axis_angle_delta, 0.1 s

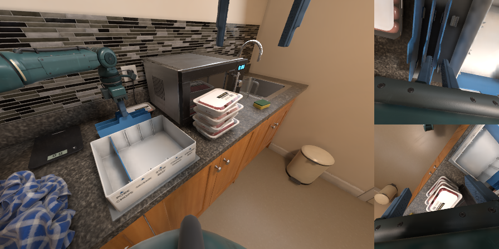R 401 -114 1314, 0 0 -100, 0 100 0, 110. L 568 284 1049, 1 -1 -100, -75 -66 0, 21. Base. Head 1 37. Camera 116 2 1325, 80 2 -60, 2 -100 0

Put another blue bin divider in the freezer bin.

left position: 0.1 0.0 -2.3; rotation: -0.54 -0.66 -0.52 0.1
base: 0.0 0.0 0.0
head: 0.0 -0.1
